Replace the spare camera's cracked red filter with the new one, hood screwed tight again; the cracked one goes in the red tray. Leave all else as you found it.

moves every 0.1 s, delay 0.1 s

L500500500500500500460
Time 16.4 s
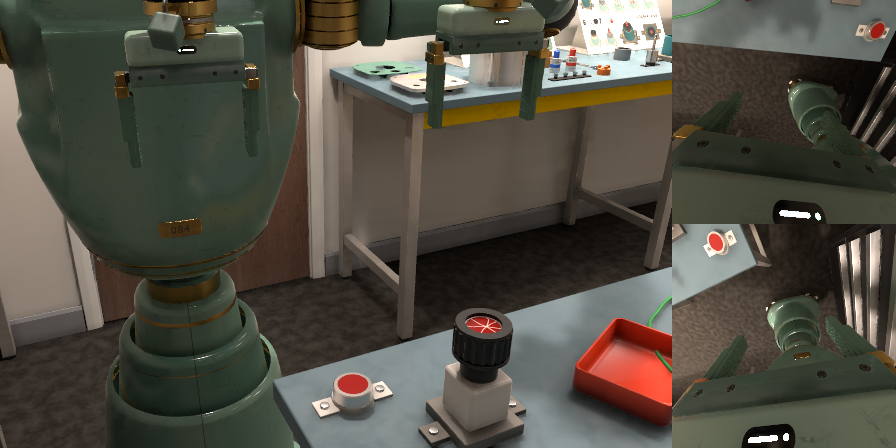C525 R462559410499600500404499472110e394493389 L543555432500600500404500473110e576528491

L499501494500505500500
L497503485500512500500
R499499500 L496507472500517500500e499501474
L494511460500518500500e497498465
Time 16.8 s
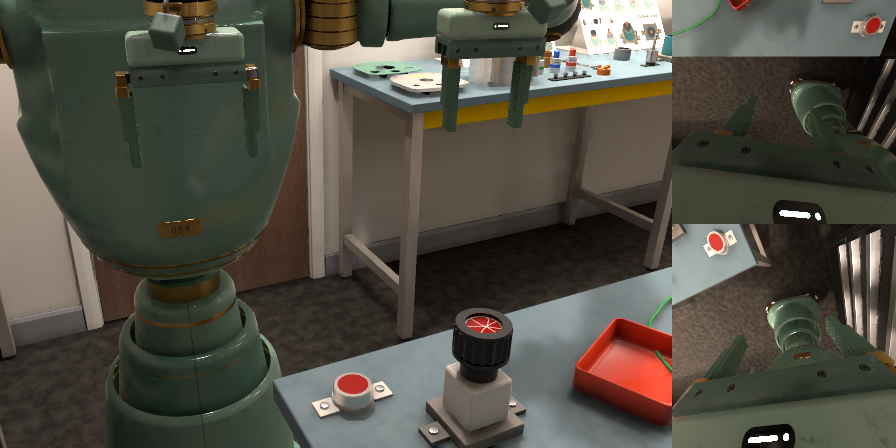C525 R462559410499600500404499472110e394493389 L542557425500600500401500489070e576529484

L493512454500518500500e494500458
L493512452499518500500e491503457
L494512451499518500500
L493512451499518500500
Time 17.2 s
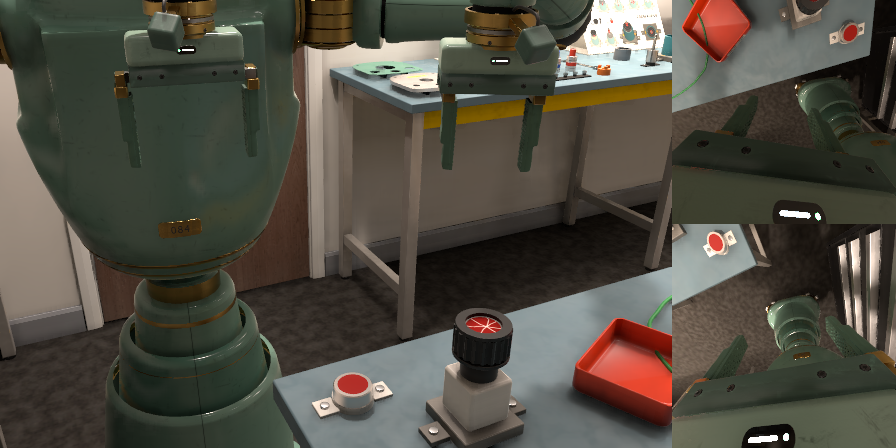C525 R462559410499600500404499472110e394493389 L539562406500600501401499513070e573529469

R500500501 L493513451499518499500
L493513451499518499500
L493515452498518500500
L494518455498518500500
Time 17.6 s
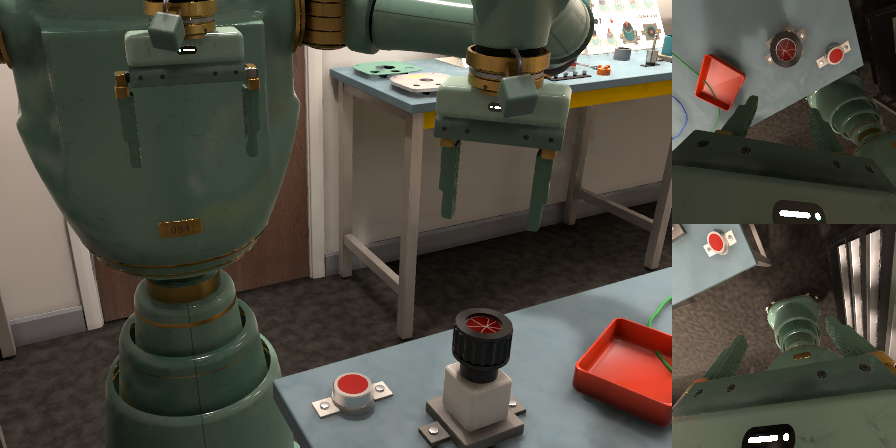C525 R462559410499600500404499472110e394493389 L535568385500600501408499540070e565534450

L495521465499518499500
L496522477499518499500
L498519489498518500500
L500514497499518500500
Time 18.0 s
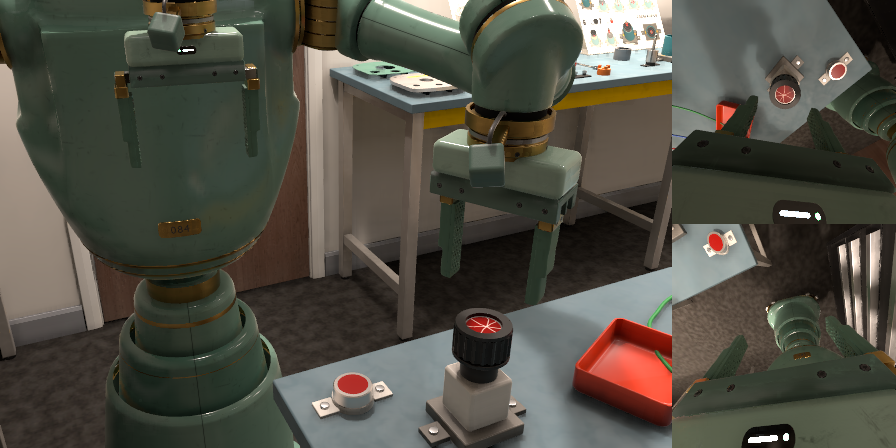C525 R462560410499600500404499472110e394493389 L533578371499600501425499566070e553545438

L501508500499513499500
L500502500499506500500
hold
hold
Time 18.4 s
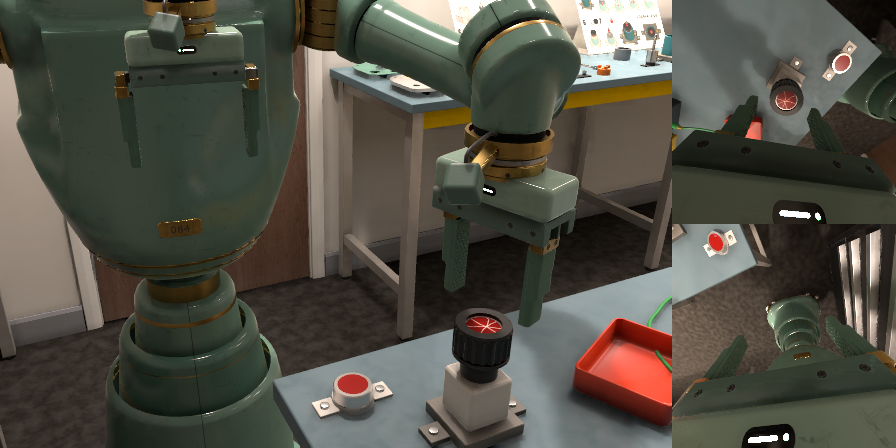C525 R462559410499600500404499472110e394493389 L533580371500600500434500575070e553547438

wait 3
L499499501
hold
hold
L500499500500502499500
L500499500500514499500
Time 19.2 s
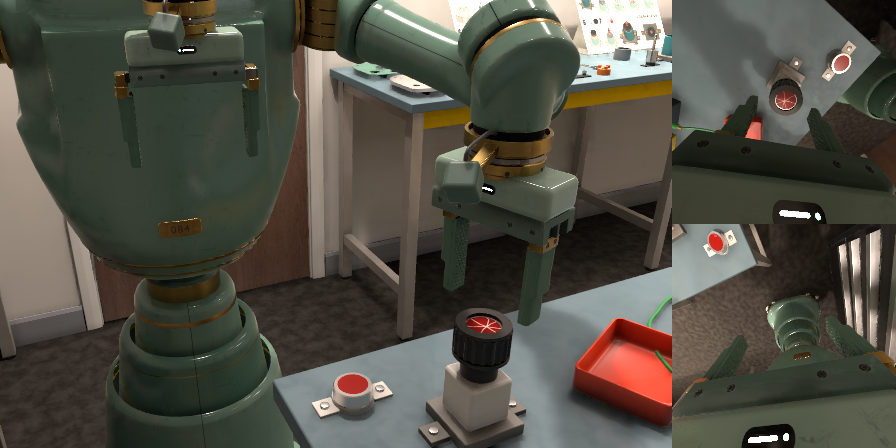C525 R462559410499600500404499472110e394493389 L533580371500600500434500575070e553547438

L499499501500527500500e501498500
L500500501500533500500
L500501501500533500500e501499501
L498507502500525500500
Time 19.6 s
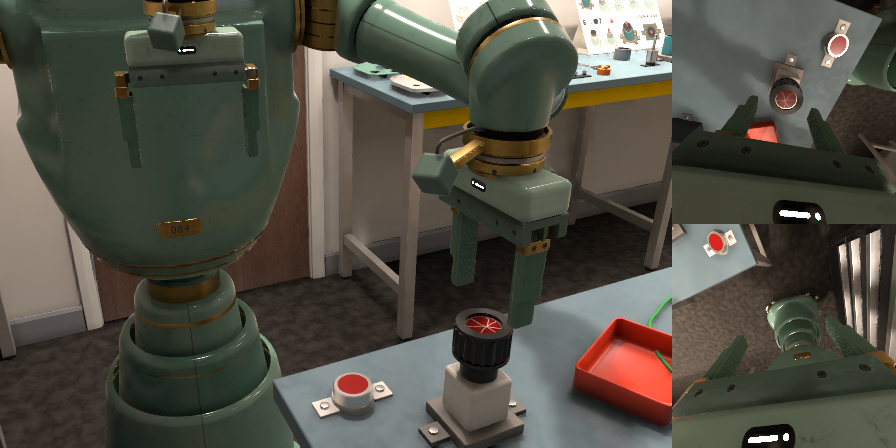C525 R462559410499600500404499472110e394493389 L533580371500600500463500593070e553547438

L497513503500516500500
L497516502500512500500
L499516501500512500500
L500515501500512500500
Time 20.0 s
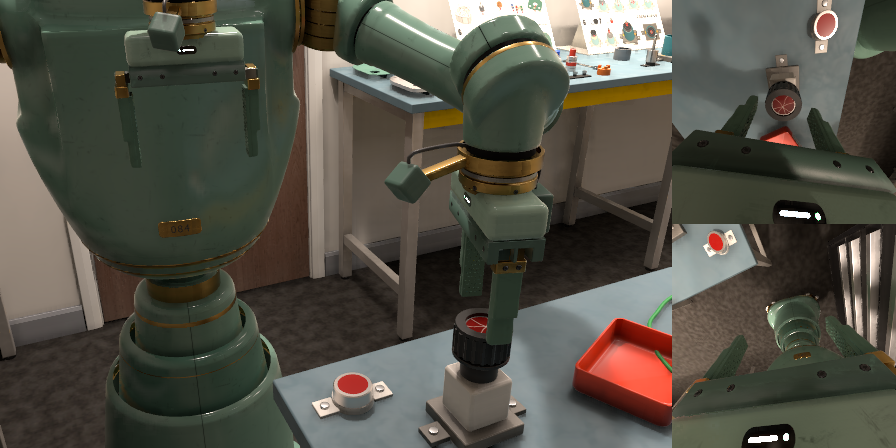C525 R462560410499600500404499472110e394493389 L532585372500600500492500600070e552551439

L500512501500511500500
L500507500500506500500
hold
hold
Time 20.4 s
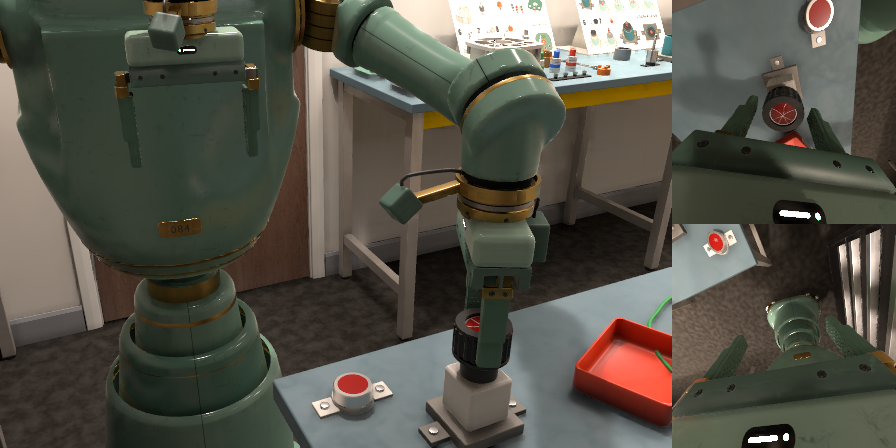C525 R462559410499600500404499472110e394493389 L532590372500600500507500600070e551555439

L499499501500500500460
L499499501500500500460
L500499501500500500460
L500499501500500500490
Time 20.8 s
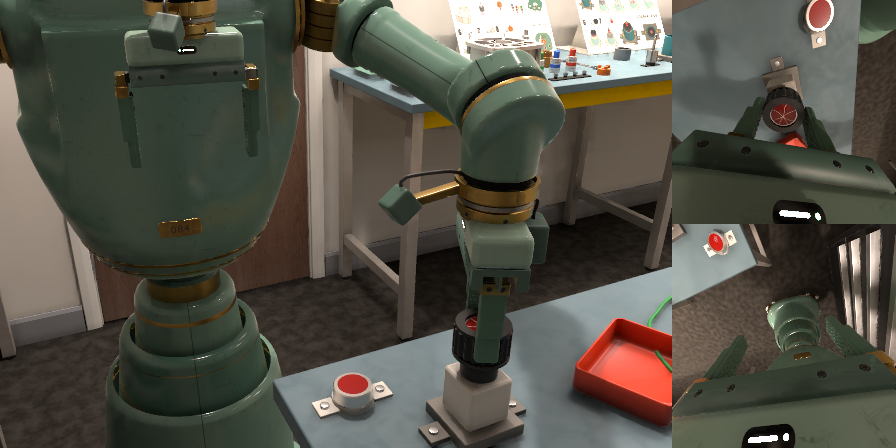C525 R462560410499600500404499472110e394493389 L532590372500600500507500600053e551555439

L500499501500500500490
L500499501500500500490
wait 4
L500499501500478499500
L501499501500455499500
L501499501500446500500
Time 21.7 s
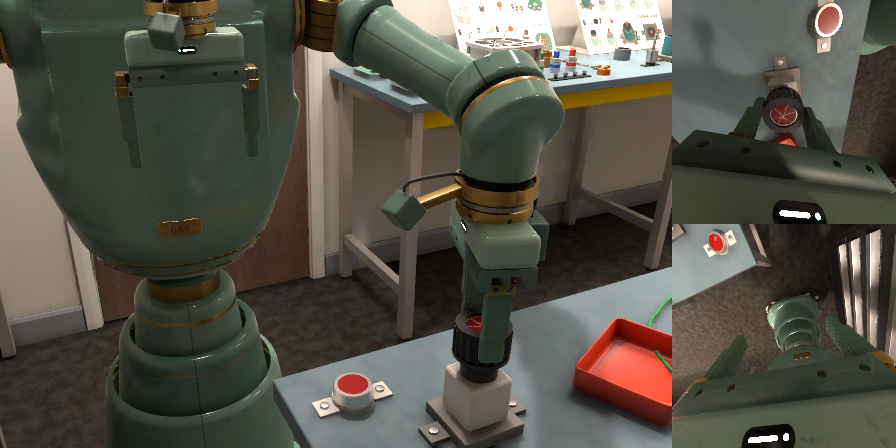C525 R462560410499600500404499472110e394493389 L532590371500600500485500599053e551554439

L501499501499446500500e506491502
L501499501499447500500
L501499502499447499500
L501499502500446499500
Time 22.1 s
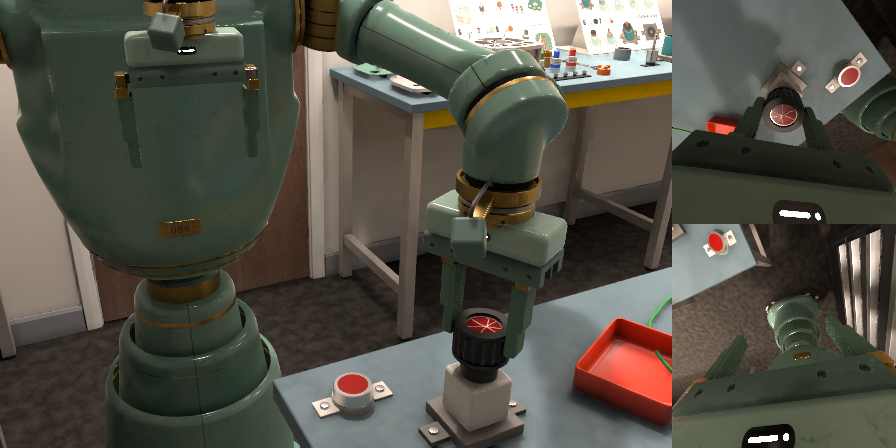C525 R462560410499600500404499472110e394493389 L532590371500600500418500557053e554550440

L501499502500447499500
L501499502500447499500e503492501
L501499502500447499500
L501499502500447499500
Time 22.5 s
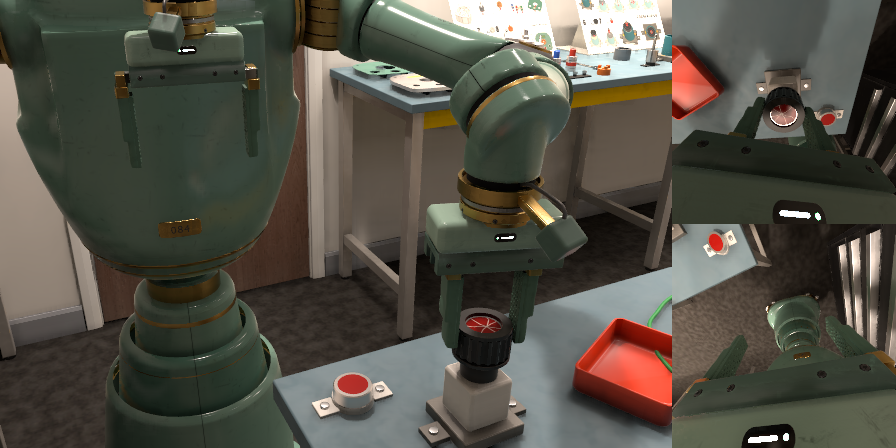C525 R462560410499600500404499472110e394493389 L532590371500600500402499479053e555545440

L501499502500447499500
L501499502500446499500
L501499502500446499500
L501499502500447499500
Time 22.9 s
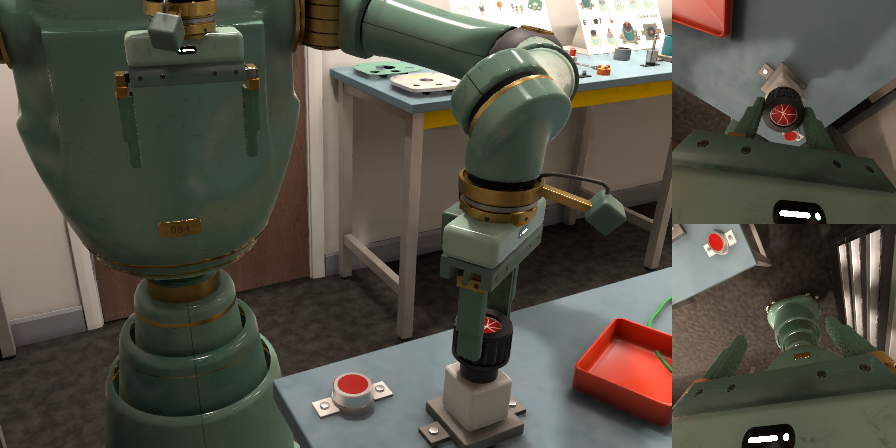C525 R462560410499600500404499472110e394493389 L533590371500600499456499410053e557539441

L501499501500451499500
L501499501500469499500
hold
L501499501501498500500
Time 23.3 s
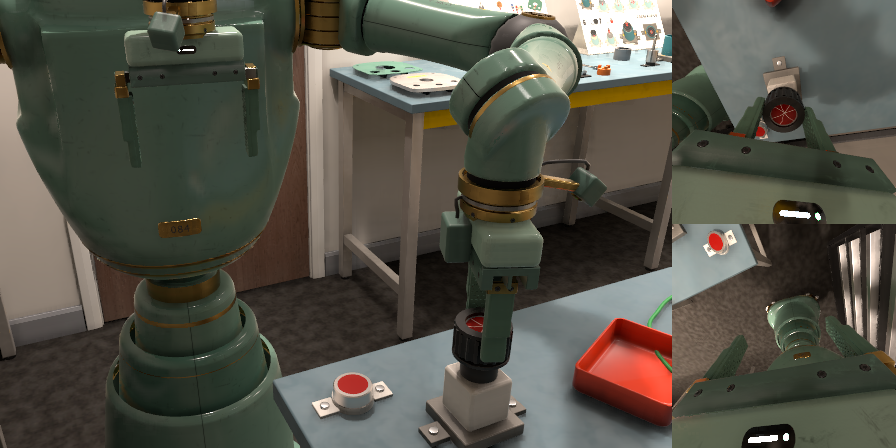C525 R462559410499600500404499472110e394493389 L533590371500600499502499400053e558537441

hold
hold
L500499501500500500511
hold
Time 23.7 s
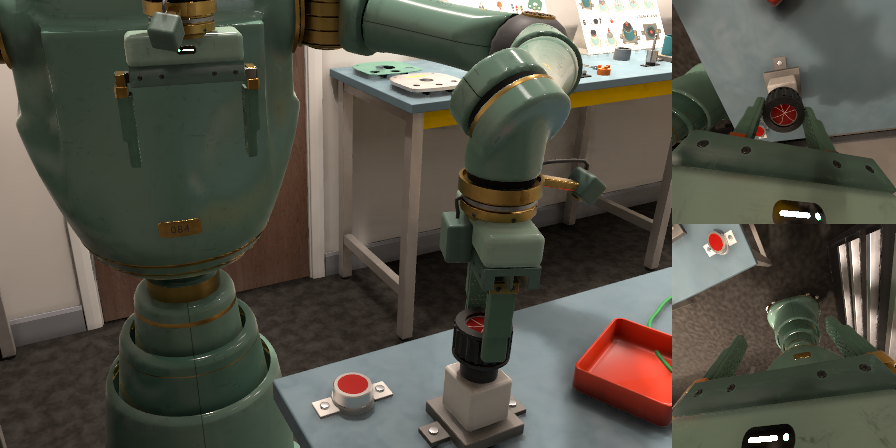C525 R462559410499600500404499472110e394493389 L533590371500600499503499400053e558537441

L500499500
hold
L499500500501504500500
L500500501501523500500e499506500
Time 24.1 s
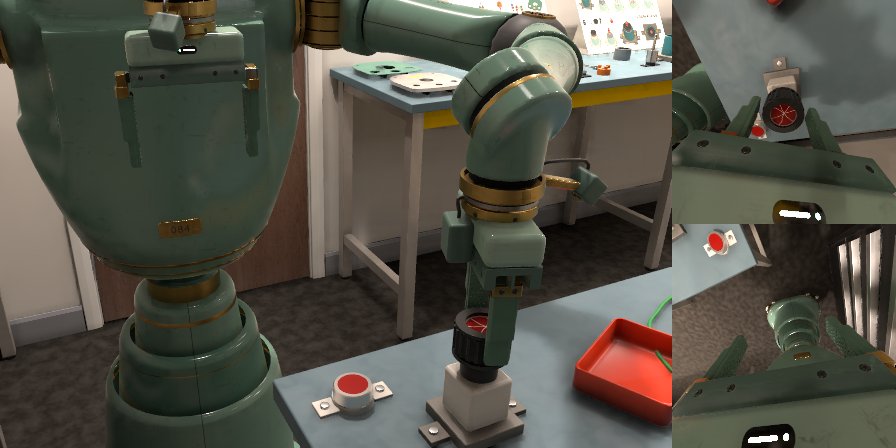C525 R462559410499600500404499472110e394493389 L533590371500600500502500400064e558537441

L500499501500542500500
L499499501500550500500
L499500501500551500500
L500500500500552500500
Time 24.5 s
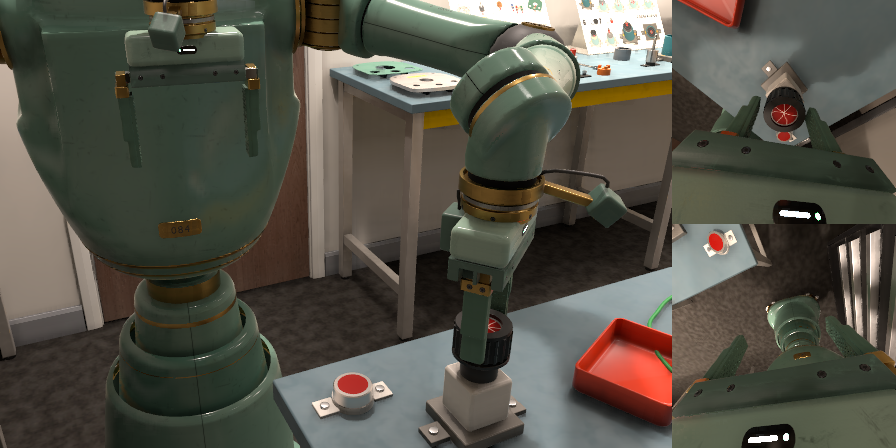C525 R462559410499600500404499472110e394493389 L533590372500600500443500418064e557540440

L500500500500552500500e497512499
L499500501500551500500
L499499501500551500500
L500499500500552500500
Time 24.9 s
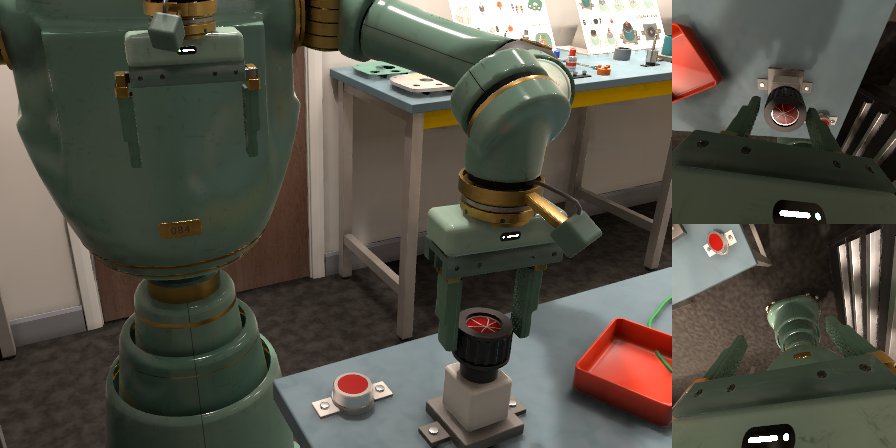C525 R462560410499600500404499472110e394493389 L533590372500600500401500483064e556544440

L500500500500552499500
L499500500500551499500e495511498
L499500501501551500500
L499499501501551500500
